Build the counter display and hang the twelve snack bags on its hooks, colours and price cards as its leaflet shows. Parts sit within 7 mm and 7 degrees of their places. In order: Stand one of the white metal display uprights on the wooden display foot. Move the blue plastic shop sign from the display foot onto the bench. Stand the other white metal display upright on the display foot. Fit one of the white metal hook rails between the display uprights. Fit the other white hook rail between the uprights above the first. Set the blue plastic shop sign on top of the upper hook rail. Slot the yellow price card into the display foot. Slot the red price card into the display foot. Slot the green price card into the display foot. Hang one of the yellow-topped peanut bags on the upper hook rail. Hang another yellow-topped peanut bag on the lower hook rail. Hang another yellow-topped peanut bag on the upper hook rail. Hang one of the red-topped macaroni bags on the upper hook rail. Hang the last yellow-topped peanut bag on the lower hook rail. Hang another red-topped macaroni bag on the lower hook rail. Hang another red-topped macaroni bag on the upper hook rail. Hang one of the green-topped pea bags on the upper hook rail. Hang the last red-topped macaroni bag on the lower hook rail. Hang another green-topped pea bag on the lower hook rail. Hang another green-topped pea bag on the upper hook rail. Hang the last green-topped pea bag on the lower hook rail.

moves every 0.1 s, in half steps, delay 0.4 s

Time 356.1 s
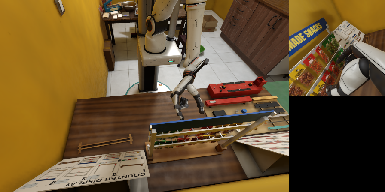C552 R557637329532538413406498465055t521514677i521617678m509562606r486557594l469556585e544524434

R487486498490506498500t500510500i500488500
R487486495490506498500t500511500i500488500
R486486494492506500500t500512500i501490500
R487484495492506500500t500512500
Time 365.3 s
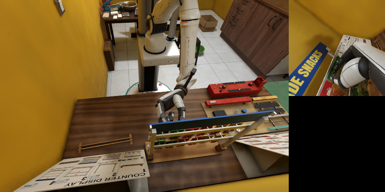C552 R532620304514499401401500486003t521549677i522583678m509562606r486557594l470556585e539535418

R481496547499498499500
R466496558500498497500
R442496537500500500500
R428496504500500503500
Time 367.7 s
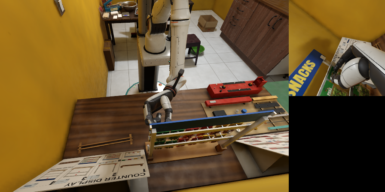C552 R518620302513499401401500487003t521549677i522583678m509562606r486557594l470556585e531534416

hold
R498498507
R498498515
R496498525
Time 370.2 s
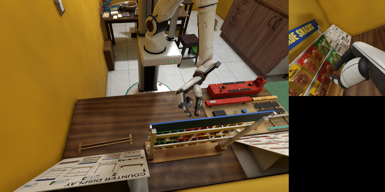C552 R561640331512542410401500486003t521549677i522583678m509562606r486557594l470556585e553528434

R506528546
R506526543i500502500
R505522536
R504516529
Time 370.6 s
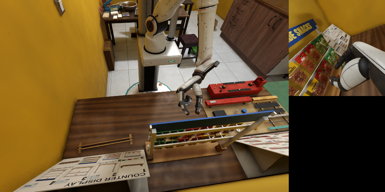C552 R561643335513542410401500486015t521541677i522592678m509562606r486557594l470556585e555529435

R502508517
hold
hold
hold
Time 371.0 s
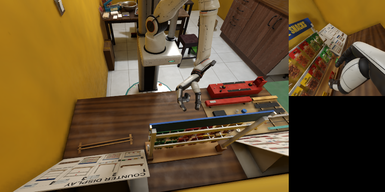C552 R563649345512542410401500486028t521532677i522601678m509562606r486557594l470556585e560531435

hold
hold
hold
hold
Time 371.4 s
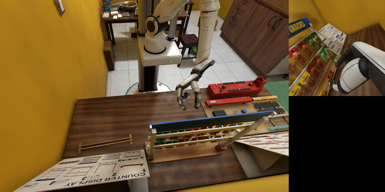C552 R564650347512542410401500486029t521532677i522601678m509562606r486557594l470556585e561532436

hold
hold
hold
hold
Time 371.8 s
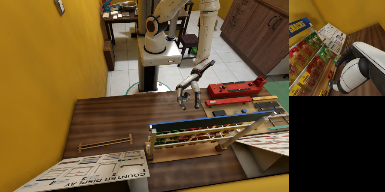C552 R564650347513542410401500486029t521532677i522601678m509562606r486557594l470556585e561532436

hold
hold
hold
hold
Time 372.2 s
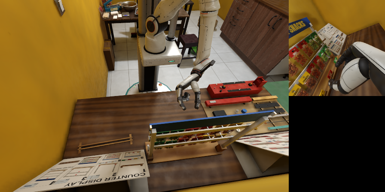C552 R564650347513542410401500486029t521532677i522601678m509562606r486557594l470556585e561532436

done
